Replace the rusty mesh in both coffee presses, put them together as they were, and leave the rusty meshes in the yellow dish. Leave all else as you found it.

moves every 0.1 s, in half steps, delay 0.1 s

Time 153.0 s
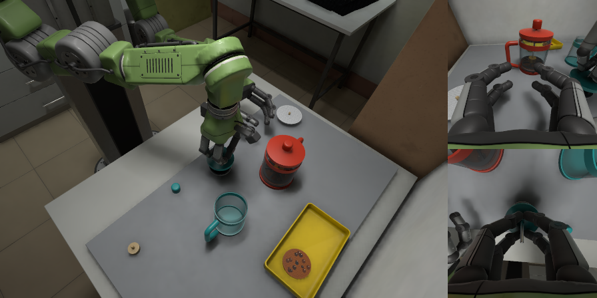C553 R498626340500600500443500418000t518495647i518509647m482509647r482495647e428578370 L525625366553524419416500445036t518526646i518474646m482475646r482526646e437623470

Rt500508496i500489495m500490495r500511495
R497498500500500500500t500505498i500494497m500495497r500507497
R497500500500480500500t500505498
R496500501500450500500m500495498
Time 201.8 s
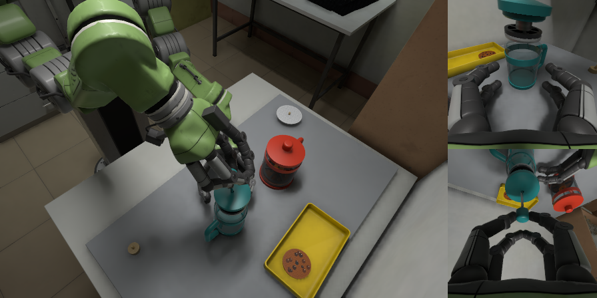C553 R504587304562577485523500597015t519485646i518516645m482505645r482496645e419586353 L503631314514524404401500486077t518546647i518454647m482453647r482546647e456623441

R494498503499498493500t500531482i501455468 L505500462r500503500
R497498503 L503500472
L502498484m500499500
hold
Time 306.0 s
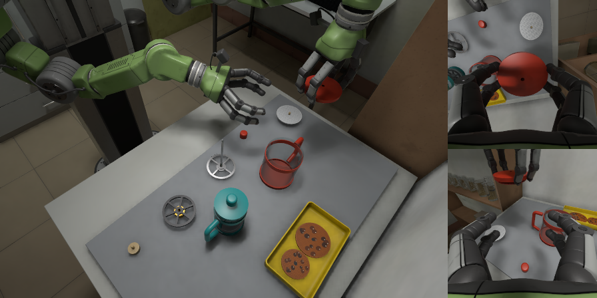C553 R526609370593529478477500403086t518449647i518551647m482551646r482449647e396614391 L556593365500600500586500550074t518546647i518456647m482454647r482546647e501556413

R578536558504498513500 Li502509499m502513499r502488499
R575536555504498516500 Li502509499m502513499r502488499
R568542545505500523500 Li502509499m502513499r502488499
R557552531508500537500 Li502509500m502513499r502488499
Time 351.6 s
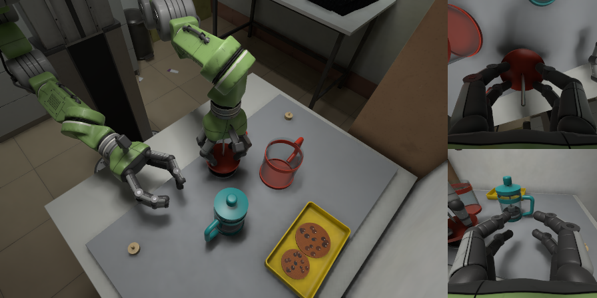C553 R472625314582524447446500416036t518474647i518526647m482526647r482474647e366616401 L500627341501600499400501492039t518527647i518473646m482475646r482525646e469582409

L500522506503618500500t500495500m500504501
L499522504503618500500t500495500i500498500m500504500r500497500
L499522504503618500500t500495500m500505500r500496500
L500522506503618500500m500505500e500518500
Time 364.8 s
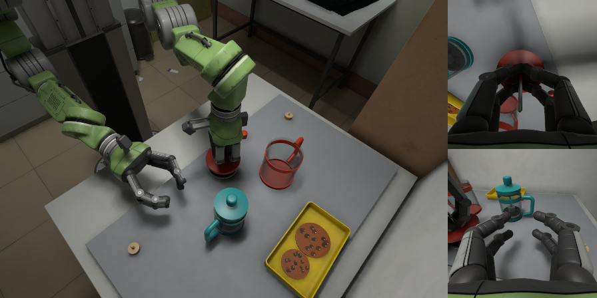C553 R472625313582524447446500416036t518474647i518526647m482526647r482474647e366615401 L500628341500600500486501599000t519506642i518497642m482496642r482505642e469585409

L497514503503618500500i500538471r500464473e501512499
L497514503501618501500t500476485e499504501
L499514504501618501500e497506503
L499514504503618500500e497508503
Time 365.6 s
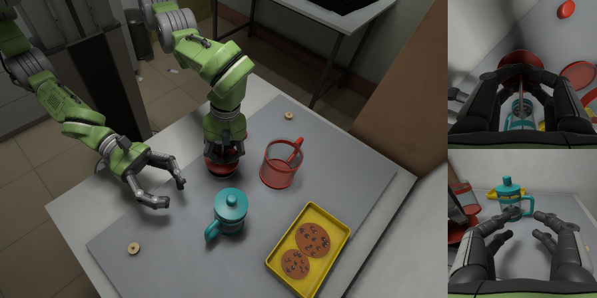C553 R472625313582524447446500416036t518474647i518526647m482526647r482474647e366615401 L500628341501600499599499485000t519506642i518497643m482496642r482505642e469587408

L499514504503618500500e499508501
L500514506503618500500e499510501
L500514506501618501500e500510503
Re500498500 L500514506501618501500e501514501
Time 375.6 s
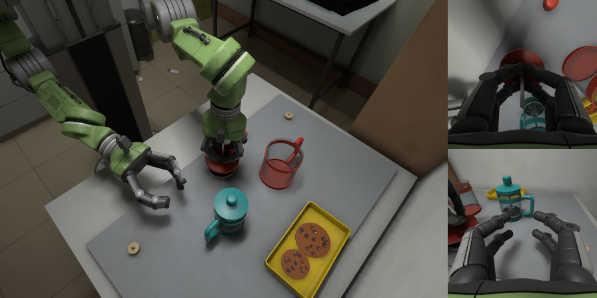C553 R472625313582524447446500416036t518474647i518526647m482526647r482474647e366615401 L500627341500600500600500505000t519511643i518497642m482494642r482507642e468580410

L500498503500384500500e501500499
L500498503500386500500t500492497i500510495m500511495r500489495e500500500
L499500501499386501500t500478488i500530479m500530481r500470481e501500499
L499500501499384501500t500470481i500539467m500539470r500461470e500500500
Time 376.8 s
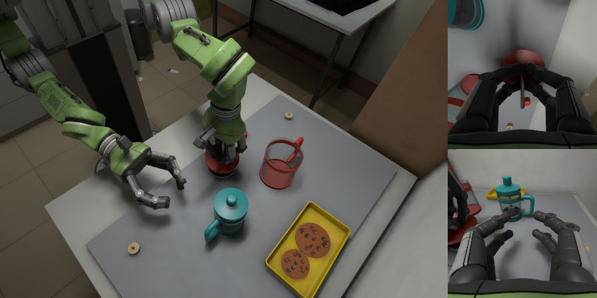C553 R472625313582524447446500416036t518474647i518526647m482526647r482474647e366615401 L500627341500600501416500554004t518514644i518494644m482491643r482510643e468580410

L499498501499386499500t500478489i500529481m500528482r500471482e500502500
L497500503499384501500t500470482i500539468m500539470r500460470e500502500
L500500503499384501500t500477485i500531474m500531476r500468476e500498500
L500500503500388500500t500483490i500523483m500523485r500477485
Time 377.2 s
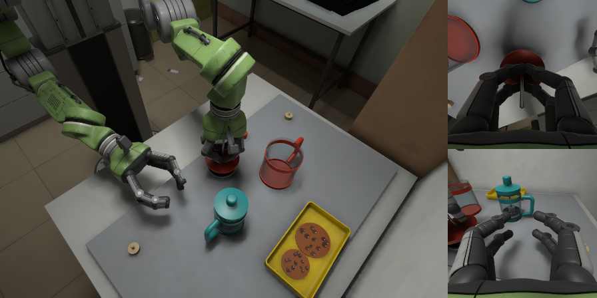C553 R472625313582524447446500416036t518474647i518526647m482526647r482474647e366615401 L500627341500600500405500470000t518509642i518499641m482496640r482505640e468581410

L499510504500424500500t500490495i500515491m500515492r500485492
L499520504500474500500t500497498i500506497m500507497r500494497
L501518504500534500500t500504501i500497502m500497502r500503502
L501512504501584499500t500504502i500496502m500496502r500504502
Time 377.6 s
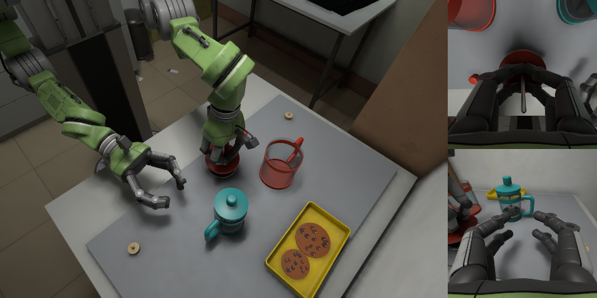C553 R472625313582524447446500416036t518474647i518526647m482526647r482474647e366615401 L500629341500600499420500440000t518509641i518498642m482495641r482507641e468580410

L500512503501610499500t500490496i500515491m500515492r500485492
L499512501503616500500t500478488i500531477m500531479r500469479
Re500498500 L499512504503616500500t500475485i500535472m500534474r500465474e503532494
L500512506501616501500t500476486i500534473m500533475r500466475
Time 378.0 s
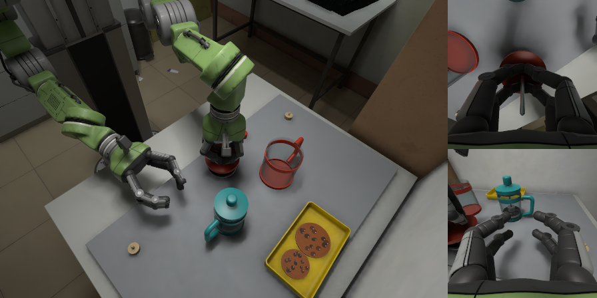C553 R472625313582524447446500416036t518474647i518526647m482526647r482474647e366615401 L500629341500600500400501508000t518507641i518498641m482496641r482505641e468583410

L500510506501616501500i500535474m500533476r500466476
L500510506501616499500m500534476r500466476
L500512506501616499500i500536473e497514500
L500512506501618499500t500476486r500465475e500510500
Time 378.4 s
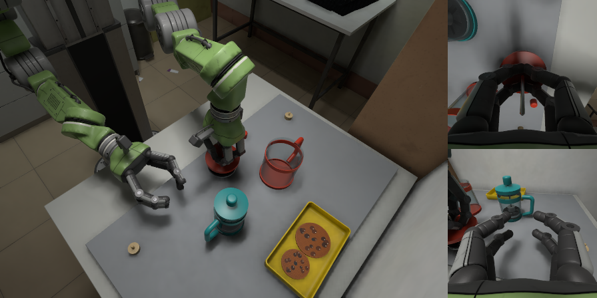C553 R472625313582524447446500416036t518474647i518526647m482526647r482474647e366614401 L500629341500600499442501581000t518507641i518498642m482496641r482505641e469588409

L500512506503618500500m500535475e501508499
L500512506503616500500e500504500
L501512504501616499500t500475486i500537472r500464474e500506500
L501514504501616499500m500535474e499508501
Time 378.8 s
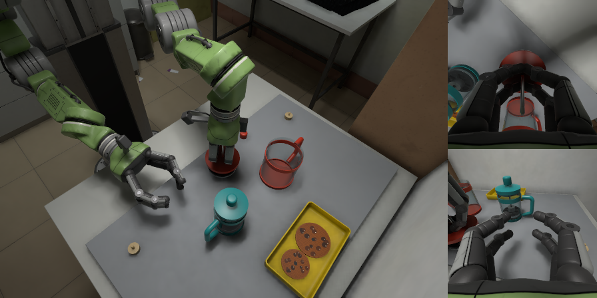C553 R472625313582524447446500416036t518474647i518526647m482526647r482474647e366614401 L500629341500600499524501597000t519506642i518497642m482496642r482505642e469588409

L501514504501616499500e499508501
L501514504501616499500t500476485i500538471e499508501
L501514507501616499500e497508503
L503516506501616499500m500536473e500512500
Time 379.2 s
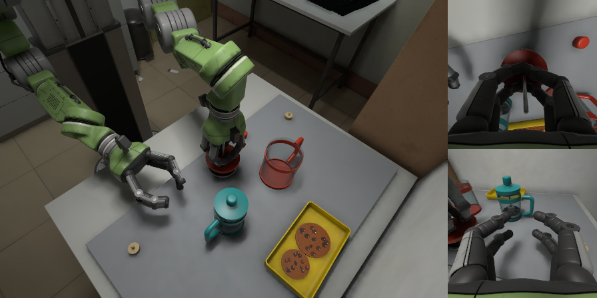C553 R471625313582524447446500416036t518474647i518526647m482526647r482474647e366614401 L500629341500600499589500545000t519505642i518496643m482496642r482505642e469587409

L501516504501618499500
L501514504503618500500e500512500
Re500502500 L501516504501616501500e500504503
L500518503500616500500e497510506
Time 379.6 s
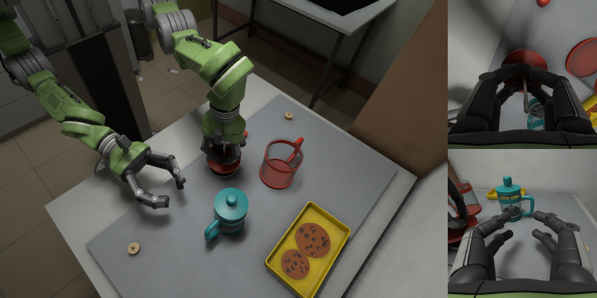C553 R472625314582524447446500416036t518474647i518526647m482526647r482474647e366614401 L500629341500600500592500461000t519505642i518496643m482496642r482505642e469588408

Re500502500 L500526506500606500500e499522504
L500534506501594501500
L500538506503588500500
L500538506504586501500e500524503
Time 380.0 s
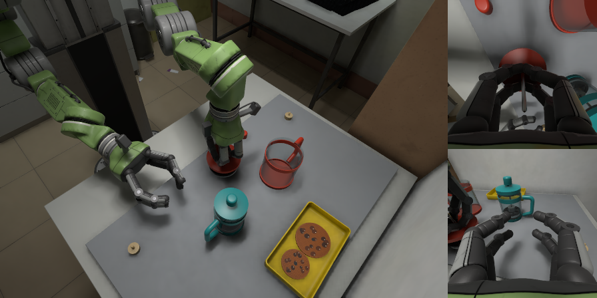C553 R471624314582524447446500416036t518474647i518526647m482526647r482474647e366615401 L500629341502600498534498406000t518505642i518496643m482496642r482505642e469590408

Re500504500 L500538506506584503500e500514503
L501536504504582501500
L500528503503558503500m500535473
L500516503
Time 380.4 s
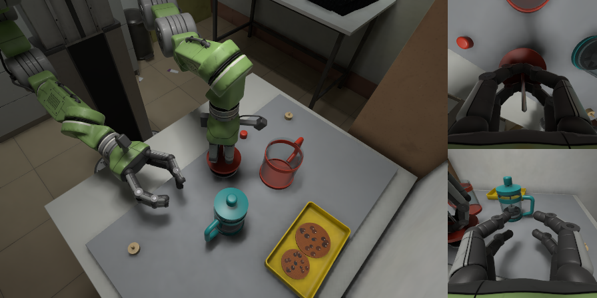C553 R471624314582524447446500416036t518474647i518526647m482526647r482474647e366615401 L500629341501600498481498402000t519505642i518497643m482496642r482505642e469591408

L500502503504508501500
L499488501
L499486501r500463473
L497488503t500475484i500538470
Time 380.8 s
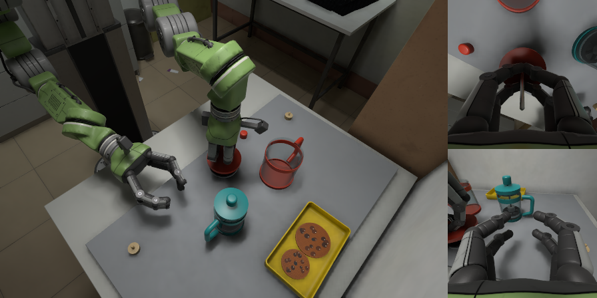C553 R472625313582524447446500416036t518474647i518526647m482526647r482474647e366615401 L500628341500600500478500402000t519506643i518497643m482496642r482505643e469589408

hold
hold
Lr500463472
hold
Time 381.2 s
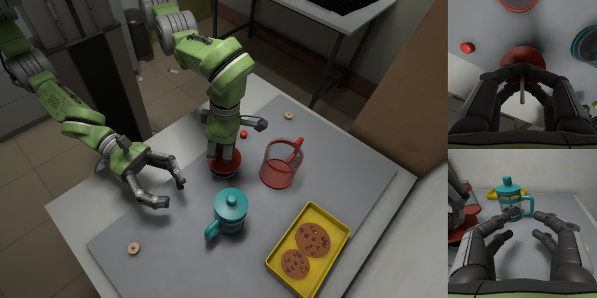C553 R472625313582524447446500416036t518474647i518526647m482526647r482474647e366615401 L500627341501600500478500403000t519506643i518497643m482496642r482505643e469588408

hold
Lt500476484i500536471m500534474r500465474
Lt500482489i500529480m500527482r500472482
Lt500489493i500521486m500518488r500480488
Lt500496497i500512493m500510494r500489494
Lt500502500i500502499m500500499r500499499
Lt500506502i500495502m500494502r500506502
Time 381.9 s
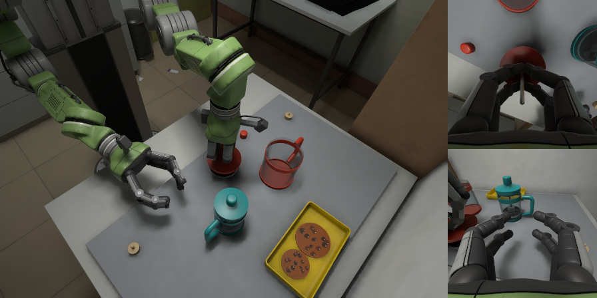C553 R472625313582524447446500416036t518474647i518526647m482526647r482474647e366615401 L500627341500600500477500403000t519508643i518498643m482495643r482505643e469588408

hold
hold
Lt500490495i500514493m500514493r500486493
Lt500476487i500531479m500531480r500469480
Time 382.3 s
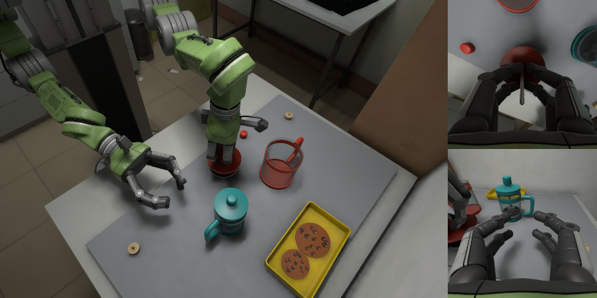C553 R472625313582524447446500416036t518474647i518526647m482526647r482474647e366615401 L500627341500600500477500403004t519514645i518494645m482490644r482510645e469588408

Lt500471481i500538468m500538470r500462470
L500490503500486500500t500478486i500529476m500530477r500470477
L500476503500466500500t500496496i500507494m500508494r500491494
L501456501499442501500t500516503i500480504m500482504r500517504
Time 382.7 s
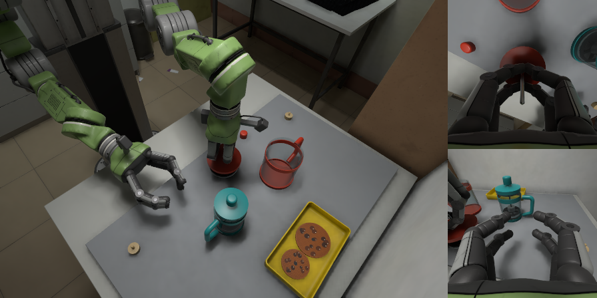C553 R472625313582524447446500416036t518474647i518526647m482526647r482474647e366615401 L500625341500600500485500401000t519508643i518499642m482496641r482505642e469586408

L503440500499418501500t500522504i500471506m500474505r500525505
L504432501500406500500
L503432503500404500500t500509501i500485502m500487502r500513502e506436494
Re501496499 L510444510500410500500t500501500i500496500m500496501e507456499
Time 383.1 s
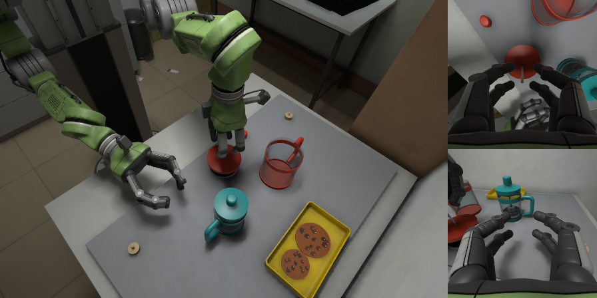C553 R472625313582524447446500416036t518474647i518526647m482526647r482474647e366615401 L501613341500600500546500411040t519529646i518473647m482473646r482527646e469572408

Re501502499 L521464522500418500500m500500501r500500501e511476506
L533482537501416501500t500498500i500501500m500501500r500499500e517494514
L547494552501406501500m500502500e521502524
R500496503 L554508559497400500500i500501500r500499500e519514537
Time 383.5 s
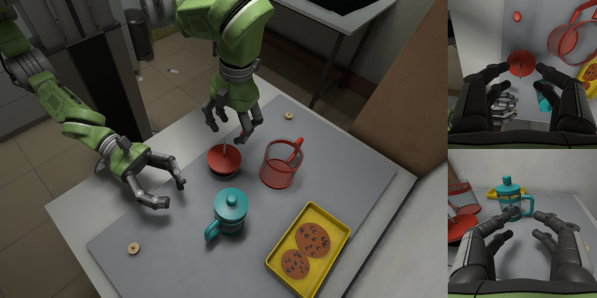C553 R472625313582524447446500416036t518474647i518526647m482526647r482474647e366615401 L505606345500600500586500450041t519529646i518471647m482471647r482529647e471569410

L548524559494400500500i500501500r500499500e510526545
L534544553489410500500t500499501i500501500m500501500r500499500
L519562543486426497500
L509574536483438494500t500498501i500501500m500501500r500499500
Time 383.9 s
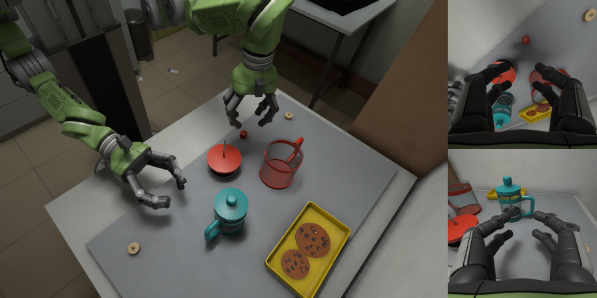C553 R472625313582524447446500416036t518474647i518526647m482526647r482474647e366616401 L515611357501600495598500521039t519528646i518472647m482473647r482528647e473575420

L507576530483446491500t500499500m500501500
L505562526486458491500r500499500
L505544520492472494500
L503524511496484496500
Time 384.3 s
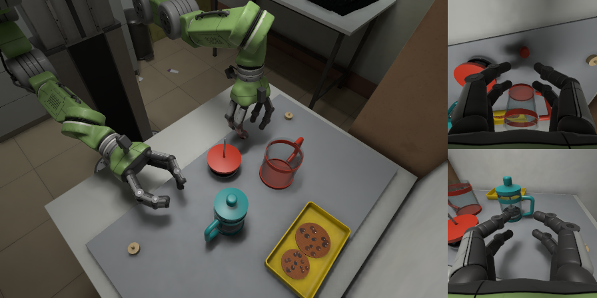C553 R472625313582524447446500416036t518474647i518526647m482526647r482474647e366615401 L518627363511598485581500559037t519526647i518473647m482473647r482527647e468591431

hold
hold
hold
hold
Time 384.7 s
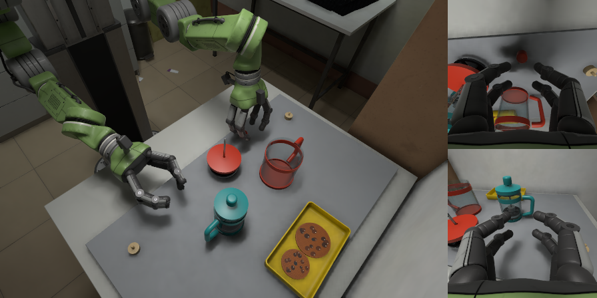C553 R472625313582524447446500416036t518474647i518526647m482526647r482474647e366615401 L518630364514598484576500564037t519526647i518473647m482474647r482526647e466594433

hold
L499510501t500497500i500503500m500503500r500497500
L499520501t500493498i500510497m500509498r500491498
L496524501t500498500i500503500m500502500r500498500
L497522500
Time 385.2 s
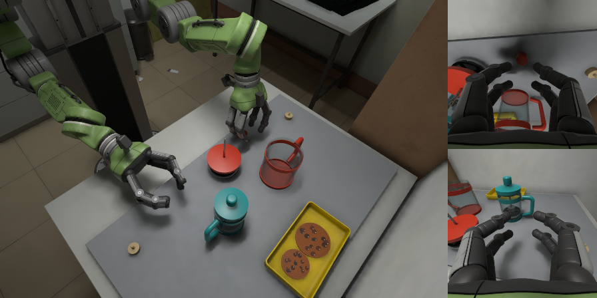C553 R472625313582524447446500416036t518474647i518526647m482526647r482474647e366615401 L518632364513598484577500564031t519523646i518476646m482477646r482523646e466595433

L499522501i500497501
L499518501
hold
L499502501
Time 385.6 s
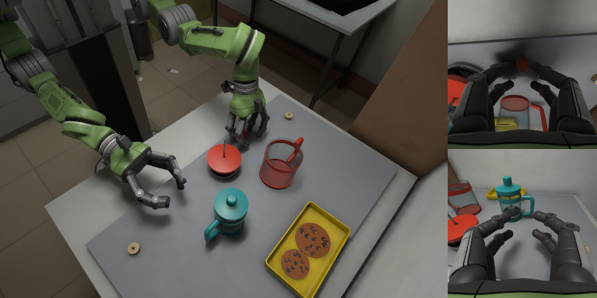C553 R472625313582524447446500416036t518474647i518526647m482526647r482474647e366615401 L518637364514598484577500564031t519523647i518477647m482477647r482523647e465597434

hold
hold
Lt500497500i500503500m500503500r500497500
Lt500494500i500505500m500505500r500495500
hold
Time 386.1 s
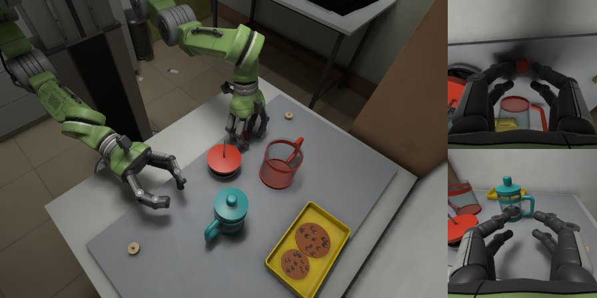C553 R472625313582524447446500416036t518474647i518526647m482526647r482474647e366615401 L518638364514598484577500564026t519521647i518479647m482479647r482521647e465597434

Lt500494500i500505500m500505500r500495500
Lt500494500i500505500m500505500r500495500
Lt500497500i500502500m500505500r500495500
Lt500500499i500500499m500505500r500495500
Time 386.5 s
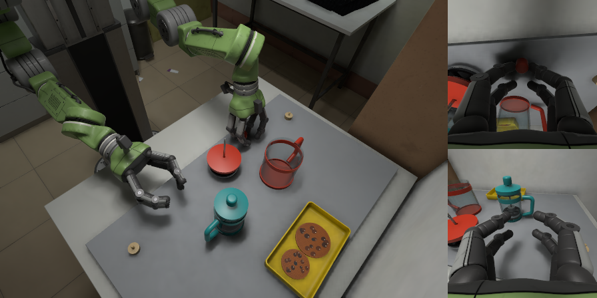C553 R472625313582524447446500416036t518474647i518526647m482526647r482474647e366615401 L518637364514598484577500564019t519516647i518481647m482484647r482516647e465597434

Li500500499m500505500r500495500
Lm500505500r500495500
Lm500505500r500495500
Lm500505500r500495500
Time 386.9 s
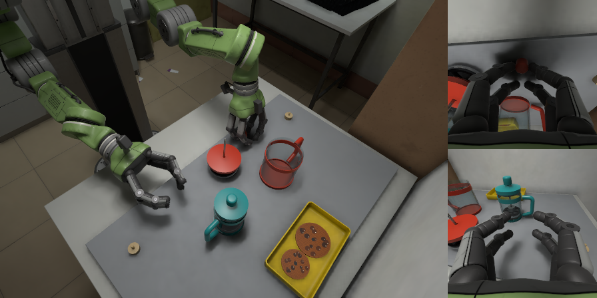C553 R472625313582524447446500416036t518474647i518526647m482526647r482474647e366615401 L518638364514598484577500564020t519517646i518481647m482489647r482511647e465597434

Lm500505500r500495500
Lt500499500i500502500m500502499r500498499
Lt500495499i500507498m500506497r500494497
Lt500492497i500512496m500510494r500490494
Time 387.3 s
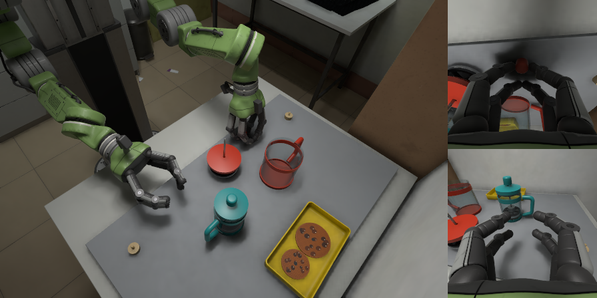C553 R472625313582524447446500416036t518474647i518526647m482526647r482474647e366615401 L518638364514598484577500564020t519517647i518481647m482493647r482507647e465597434

Lt500491496i500513495m500512494r500488494
Lt500491496i500514495
hold
hold
L499484501
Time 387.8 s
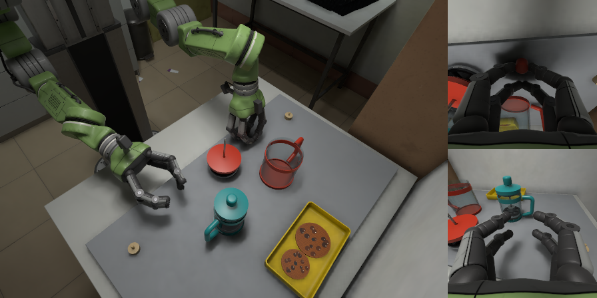C553 R472625313582524447446500416036t518474647i518526647m482526647r482474647e366615401 L518638364514598484577500564017t519515646i518482646m482494645r482506645e465597434

L499468501
L499452499
L496440493
L495434483
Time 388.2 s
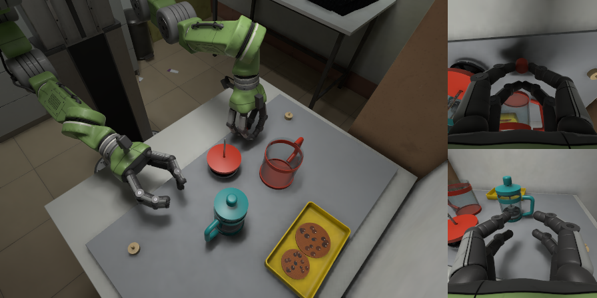C553 R472625313582524447446500416036t518474647i518526647m482526647r482474647e366615401 L518632364514598484577500564017t519515646i518482646m482494645r482506645e466594433

L492432474
L491426467
L488424462
L484428454
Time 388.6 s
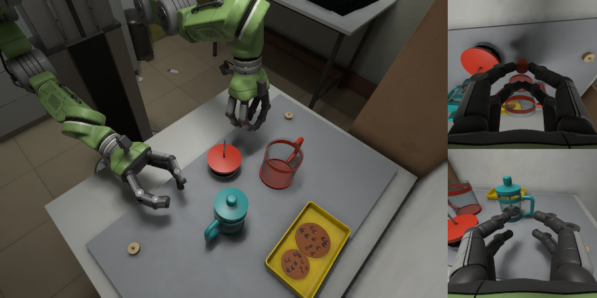C553 R472625313581524447446500416036t518474647i518526647m482526647r482474647e366615401 L517617358514598484577500564017t519515646i518482646m482494645r482506645e468584427

L474438450
L464460446
L456480445
L457494453
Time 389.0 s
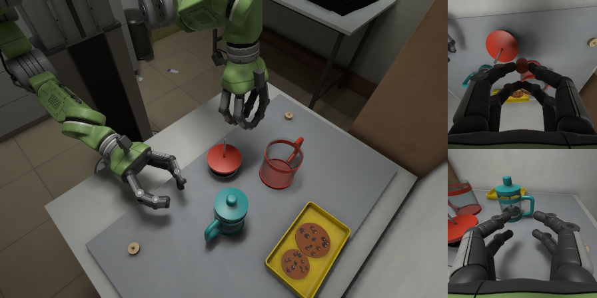C553 R472625313581524447446500416036t518474647i518526647m482526647r482474647e366615401 L510604345513598485577499564017t519515646i518482646m482494645r482506645e468573416

L465500461
L478510477499500501500
L490516493
L497510500
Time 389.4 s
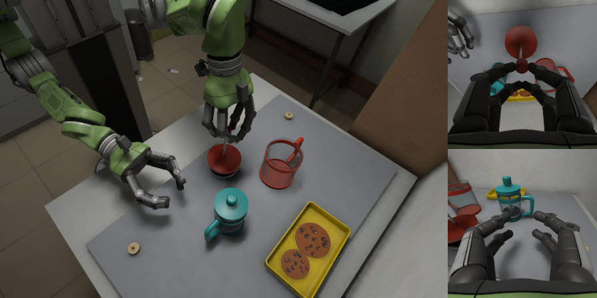C553 R472625313582524447446500416036t518474647i518526647m482526647r482474647e366615401 L504605338513598485576500564017t519515646i518482646m482494645r482506645e466573413

hold
hold
hold
L499504504
